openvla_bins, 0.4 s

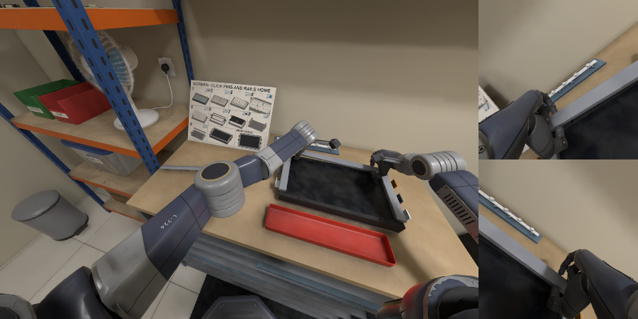R 522 42 627, 7 58 81, 31 -79 53, 12, tips 19 28 108, 18 65 107, 7 45 63, -10 43 56, -22 41 51. L 253 -24 698, 6 63 77, -32 75 -59, 11, tips 17 -29 106, 18 -64 106, 6 -45 62, -10 -43 56, -22 -42 51. Base. Camera 513, 0 -73 -68

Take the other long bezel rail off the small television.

128 125 125 128 128 128 0 128 128 128 128 128 128 128 128 128 128 128 128 128 128 128 128 125 125 128 128 128 0 128 128 128 128 128 128 128 128 128 128 128 128 128 128 128 128 128 128
